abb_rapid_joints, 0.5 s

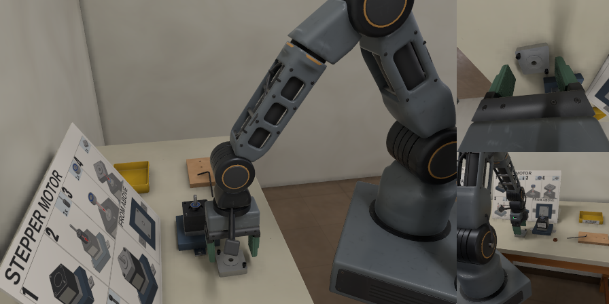R joints -35 26 122 0 32 -89, 370 219 44, 0 0 -100, 82 57 0, 73. Torso joints 519. Base. Camera 138 733 560, 37 -80 -47, -91 -42 -1
MoveAbsJ [-35.2,26.2,121.7,-0.1,32.2,-89.4], vmax, fine, tool0;
g_MoveTo 72.6;
Set_torso [519.5];
Set_base [0.0,0.0,0.0];

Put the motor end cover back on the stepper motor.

MoveAbsJ [-35.1,30.6,121.0,0.0,28.5,-89.4], vmax, fine, tool0;
g_MoveTo 32.6;
Set_base [0.1,0.0,0.0];
